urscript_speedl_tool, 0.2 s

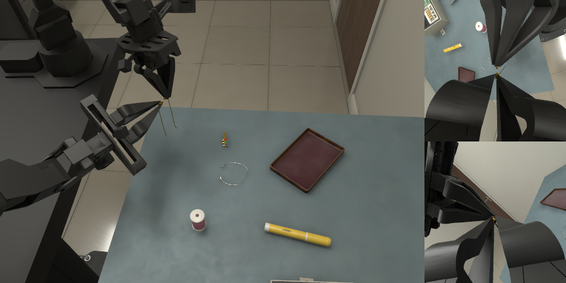R -130 426 440, 74 -3 67, 58 54 -61, 4. L -109 413 466, 25 95 -18, -64 31 70, 4. Camera 633, -5 77 64, 100 7 0

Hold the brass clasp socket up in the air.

speedl(in_tool([0.000, 0.000, 0.000, 0.00, 0.00, 0.00]), a=5) # right
rq_move(255) # right
speedl(in_tool([0.000, 0.000, 0.000, 0.00, 0.00, 0.00]), a=5) # left
rq_move(254) # left
